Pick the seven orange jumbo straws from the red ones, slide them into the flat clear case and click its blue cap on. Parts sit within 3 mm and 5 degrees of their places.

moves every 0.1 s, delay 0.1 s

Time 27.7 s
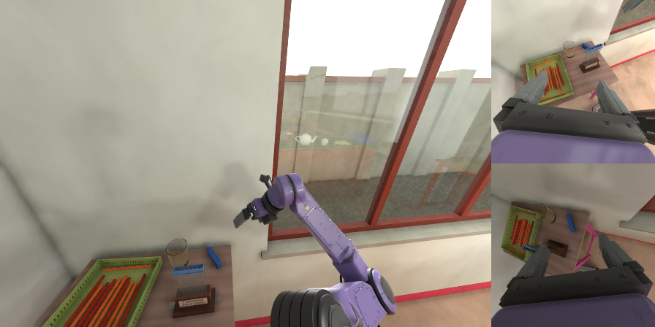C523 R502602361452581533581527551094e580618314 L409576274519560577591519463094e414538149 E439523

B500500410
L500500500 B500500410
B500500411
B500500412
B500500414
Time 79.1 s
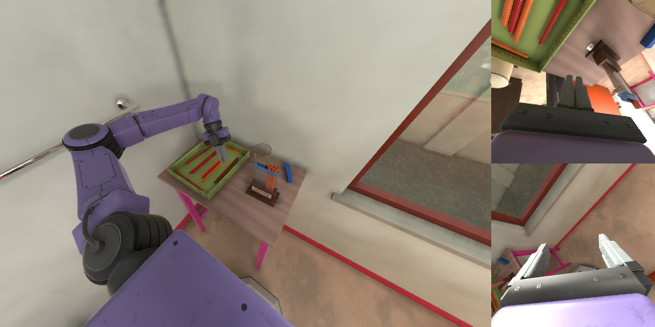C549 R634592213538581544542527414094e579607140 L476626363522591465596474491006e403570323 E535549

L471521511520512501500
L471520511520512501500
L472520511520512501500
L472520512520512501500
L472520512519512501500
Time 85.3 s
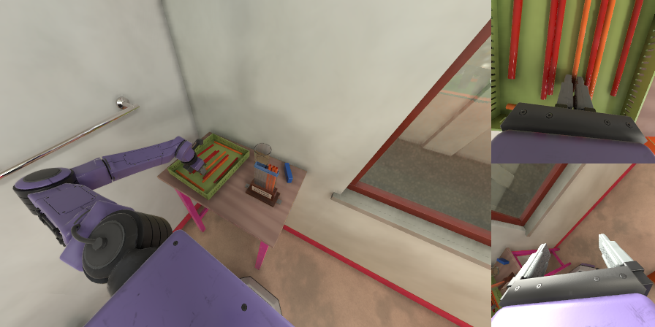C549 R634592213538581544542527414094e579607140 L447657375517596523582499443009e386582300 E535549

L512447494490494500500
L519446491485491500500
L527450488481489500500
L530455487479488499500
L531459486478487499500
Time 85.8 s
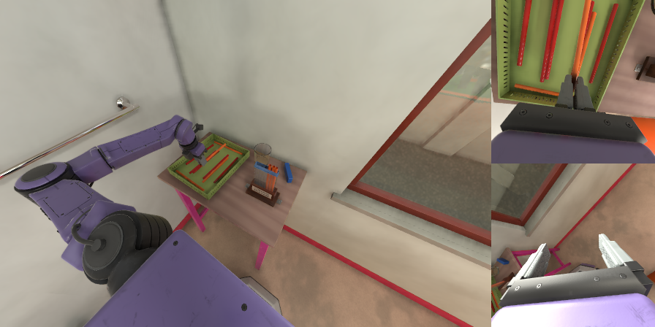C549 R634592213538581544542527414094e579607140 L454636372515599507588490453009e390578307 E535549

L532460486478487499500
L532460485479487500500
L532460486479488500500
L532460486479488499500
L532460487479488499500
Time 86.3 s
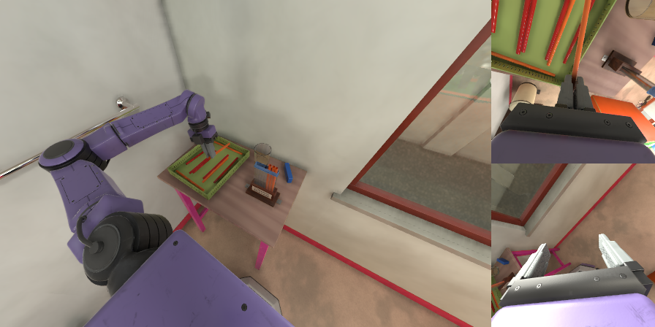C549 R634592213538581544542527414094e579607140 L466621366517597482594479474009e397573317 E535549

L532459486479487499500
L532459486479487499500
L532459486479487499500
L532459487479488499500
L532458488479488499500
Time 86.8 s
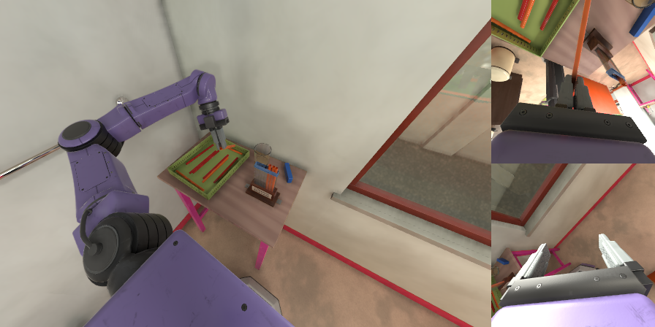C549 R634592213538581544542527414094e579607140 L481602360525586455596473502009e408565327 E535549

L532458488479488499500
L533458488479487499500
L533458488479487499500e518496510
L533458488479487499500e516499509
L532459488479488499500
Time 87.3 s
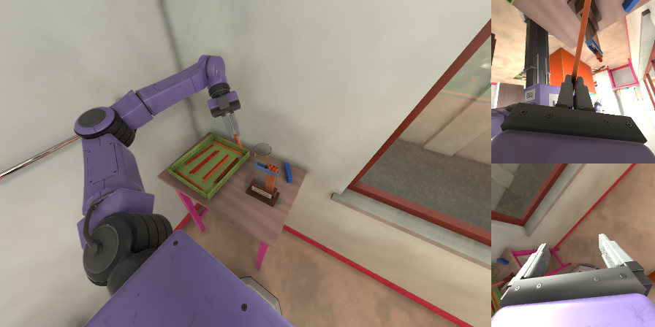C549 R634592213538581544542527414094e579607140 L495584355536569437593477528009e417561332 E535549

L532461488479488499500
L533465489479487499500
L533470489479487499500
L533475489479487499500
L531483489480488499500
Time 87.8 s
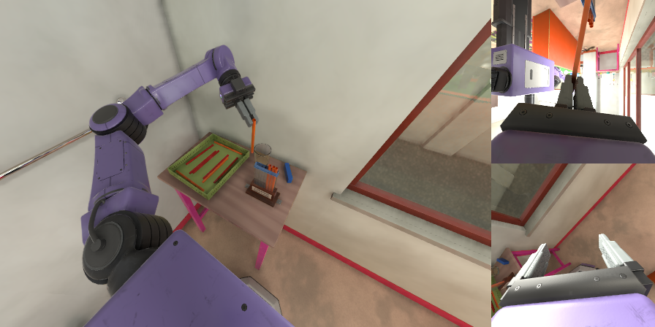C549 R634592213538581544542527414094e579607140 L509569350549547427586488550009e422561335 E535549

L528489490482489499500
L521495492486491499500
L514498495491493499500
L507500497495496499500
hold
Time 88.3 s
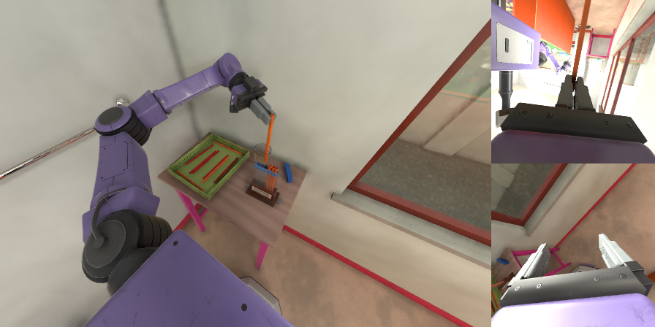C549 R634592213538581544542527414094e579607140 L519565346560530426578500563009e422564335 E535549

hold
hold
L500505501
L500510501
L500517501
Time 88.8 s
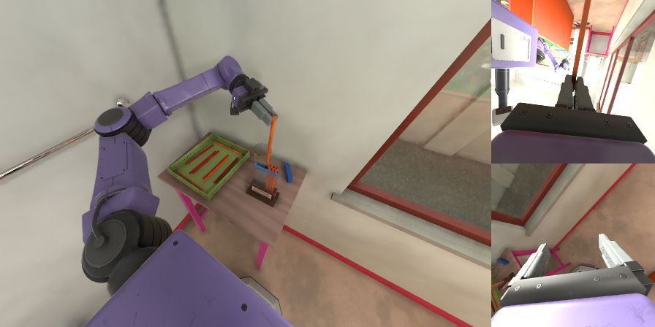C549 R634592213538581544542527414094e579607140 L519566346560529426578500563009e421564335 E535549

L500521500
L500525500499500500500
L500529500
L500540500
L500551500
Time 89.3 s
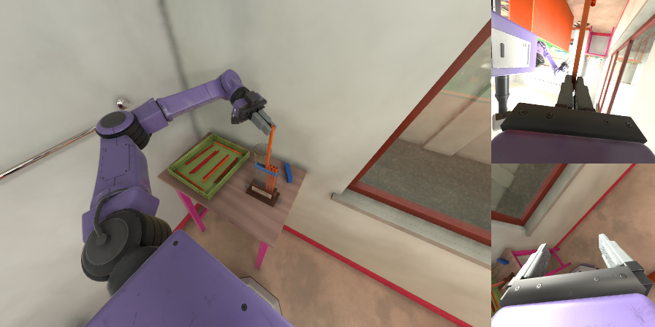C549 R634592213538581544542527414094e579607140 L519577346560528426578500563009e421567335 E535549

L500561500
L500565500
L500564500
L499557500
L499544500
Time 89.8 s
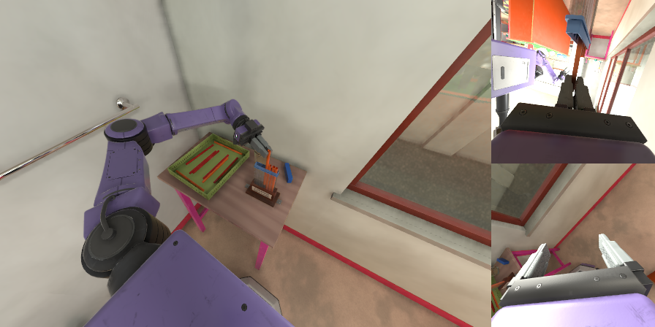C549 R634592213538581544542527414094e579607140 L519601346560528425578501563009e421572335 E535549

L499530499501500500509
L500516499
hold
hold
hold
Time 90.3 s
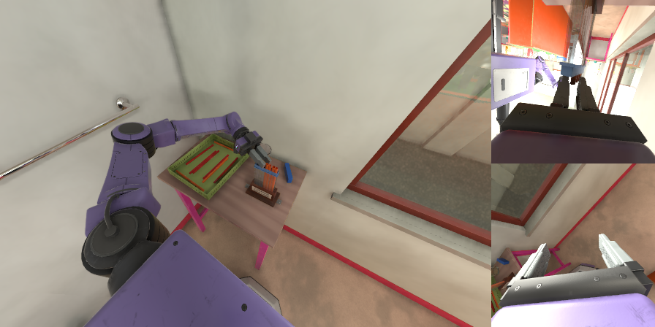C549 R634592213538581544542527414094e579607140 L519611346560529426578500563018e422575336 E535549

hold
hold
L497497503501501500500
L494494507504502500500
L487490513508505501500
L481489517512507501500
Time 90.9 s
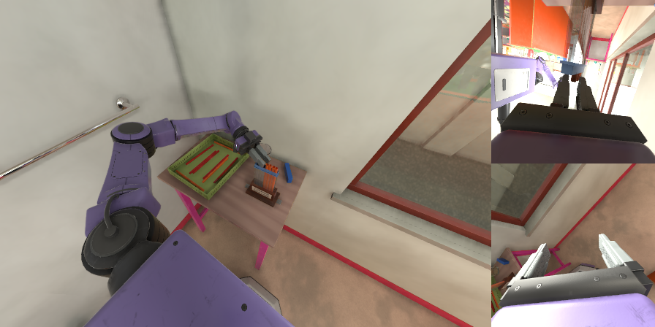C549 R634592213538581544542527414094e579607140 L518610347559531426579498562018e422574336 E535549

L475493516516510501500
L471499513518511501488
L468505509520512501500
L467508507520512501500
L467510506520512501500
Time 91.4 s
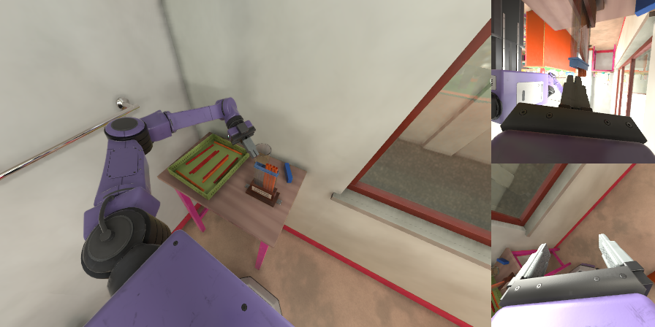C549 R634592213538581544542527414094e579607140 L507609353548550428587486548002e420570335 E535549

L468511506519512501500
L469513507520513501500
L470514507520513501500
L470516507520512501500
L470517507520512501500
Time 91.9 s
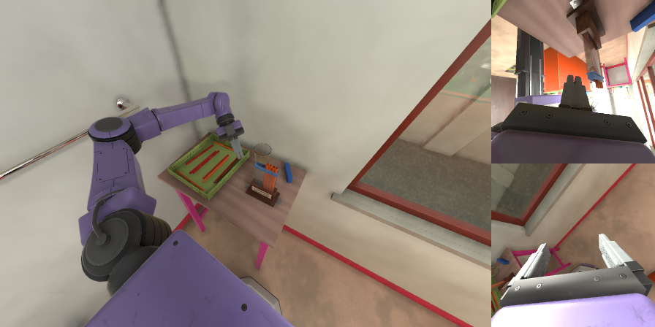C549 R634592213538581544542527414094e579607140 L494614356537568436593476528002e415568332 E535549

L471518507520512501500
L472520507520512501500
L473521508520512501500
L473521508520512501500
L473521508520512501500
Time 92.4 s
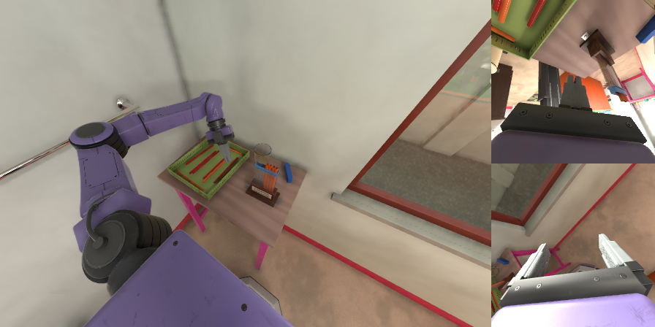C549 R634592213538581544542527414094e579607140 L482622359526585454596472504002e407569327 E535549

L473521508519512501500
L473521508519512501500
L473521508520512501500
L474521508520512501500
L474520508520511501500
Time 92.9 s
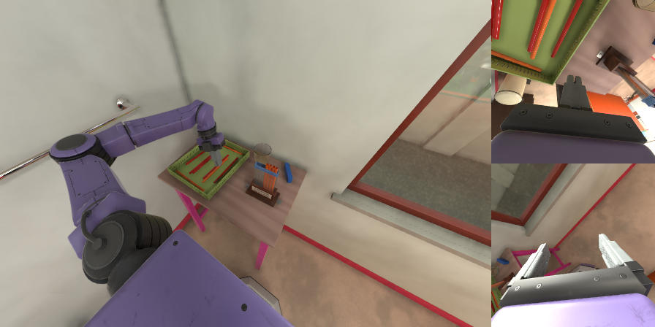C549 R634592213538581544542527414094e579607140 L469632363518596479594477477002e397574317 E535549

L474520508520511501500
L474520509520512501500
L474520509520512501500
L475520508519512501500e483506471
L478521508519511501500
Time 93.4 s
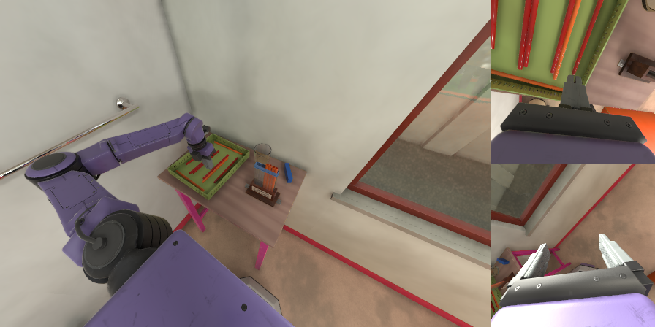C549 R634592213538581544542527414094e579607140 L459640366516599502589487457002e390578308 E535549

L482523506517510501500
L489522505513507501500
L495519503509505501500
L498512501
L500506500502501500500
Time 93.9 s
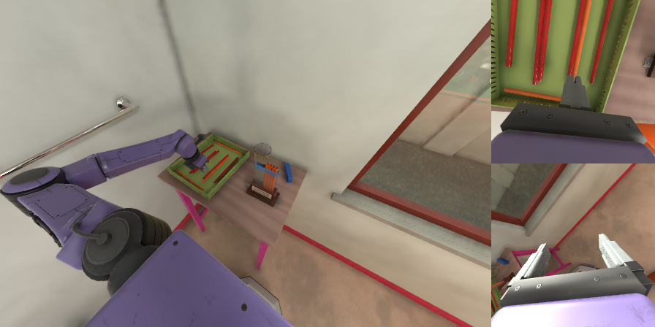C549 R634592213538581544542527414094e579607140 L453649369516596523582500443002e385579298 E535549

hold
L500500500
hold
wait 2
L500503500
L500508500
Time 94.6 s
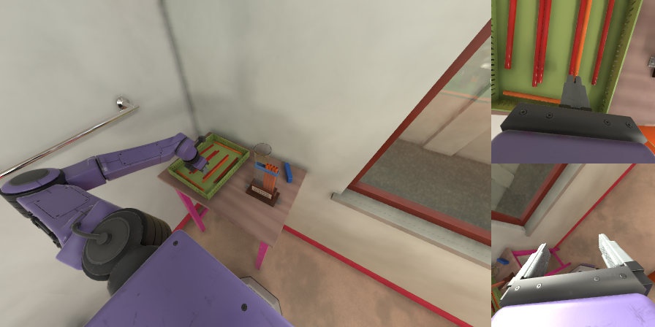C549 R634592213538581544542527414094e579607140 L452650369516596524582500443002e385579298 E535549

L500516500
L500521501
L500521500
L500516500
hold
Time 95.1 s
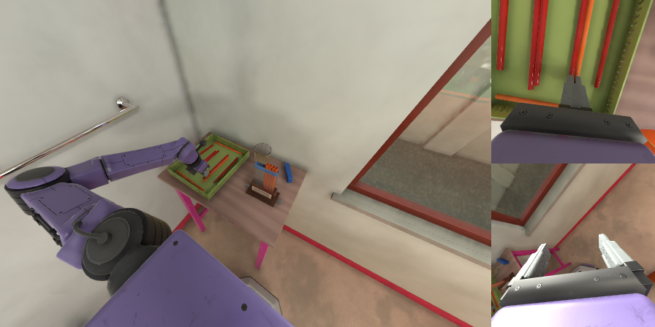C549 R634592213538581544542527414094e579607140 L453657369516596524582500443002e386579300 E535549

L500504500500500500526
hold
hold
hold
L499500500
